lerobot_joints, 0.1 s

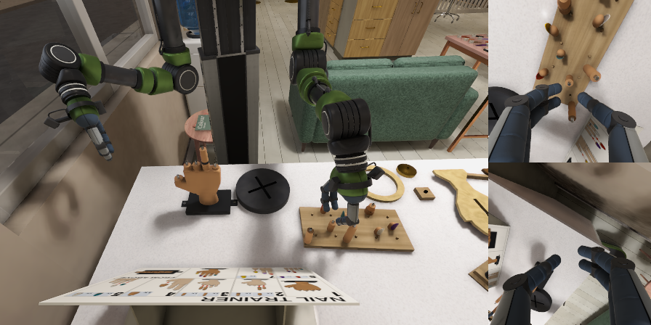R joints 59 -6 126 52 -100 120, 353 -450 174, 20 7 -98, -92 -33 -21, 25, tips 0 -22 146, 12 21 147, -12 21 147. L joints -14 23 79 -10 -63 -165, 658 90 96, 0 0 -100, 100 -1 0, 24, tips 0 21 145, 12 -20 146, -12 -20 147. Torso joints 787. Camera 920 -194 584, -70 16 -69, 26 97 -3
{"right_j1.pos": 58.8, "right_j2.pos": -6.4, "right_j3.pos": 126.2, "right_j4.pos": 51.5, "right_j5.pos": -99.6, "right_j6.pos": 120.3, "right_grip.pos": 20, "right_thumb_x.pos": 0.0, "right_thumb_y.pos": -21.9, "right_thumb_z.pos": 145.7, "right_index_x.pos": 11.5, "right_index_y.pos": 20.7, "right_index_z.pos": 146.5, "right_middle_x.pos": -11.5, "right_middle_y.pos": 20.7, "right_middle_z.pos": 146.5, "left_j1.pos": -14.3, "left_j2.pos": 22.6, "left_j3.pos": 79.2, "left_j4.pos": -9.8, "left_j5.pos": -63.0, "left_j6.pos": -164.6, "left_grip.pos": 19, "left_thumb_x.pos": 0.0, "left_thumb_y.pos": 20.7, "left_thumb_z.pos": 145.2, "left_index_x.pos": 11.5, "left_index_y.pos": -19.9, "left_index_z.pos": 146.4, "left_middle_x.pos": -11.5, "left_middle_y.pos": -20.2, "left_middle_z.pos": 146.5, "t1.pos": 786.6}

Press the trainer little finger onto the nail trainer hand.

{"right_j1.pos": 58.8, "right_j2.pos": -6.4, "right_j3.pos": 126.2, "right_j4.pos": 51.5, "right_j5.pos": -99.6, "right_j6.pos": 120.3, "right_grip.pos": 20, "right_thumb_x.pos": 0.0, "right_thumb_y.pos": -21.7, "right_thumb_z.pos": 145.9, "right_index_x.pos": 11.5, "right_index_y.pos": 20.6, "right_index_z.pos": 146.7, "right_middle_x.pos": -11.5, "right_middle_y.pos": 20.6, "right_middle_z.pos": 146.7, "left_j1.pos": -13.8, "left_j2.pos": 22.2, "left_j3.pos": 77.4, "left_j4.pos": -10.0, "left_j5.pos": -60.0, "left_j6.pos": -164.4, "left_grip.pos": 19, "left_thumb_x.pos": 0.0, "left_thumb_y.pos": 20.9, "left_thumb_z.pos": 145.3, "left_index_x.pos": 11.5, "left_index_y.pos": -19.8, "left_index_z.pos": 147.1, "left_middle_x.pos": -11.5, "left_middle_y.pos": -20.7, "left_middle_z.pos": 147.0, "t1.pos": 786.7}
